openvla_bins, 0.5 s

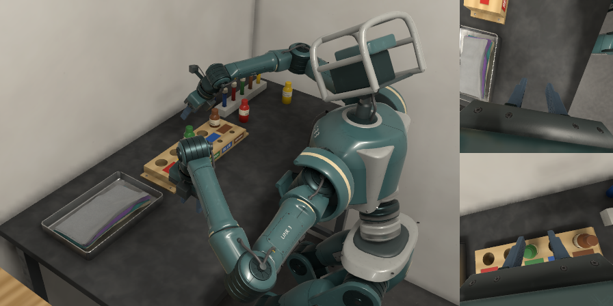R -135 -137 1719, -47 47 74, 58 -47 67, 46. L -95 126 1292, -7 63 78, 82 48 -31, 38. Base. Camera 1031, 4 -81 -58

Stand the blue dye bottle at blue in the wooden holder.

132 89 181 127 127 126 107 128 128 128 128 128 128 89 128 128 128
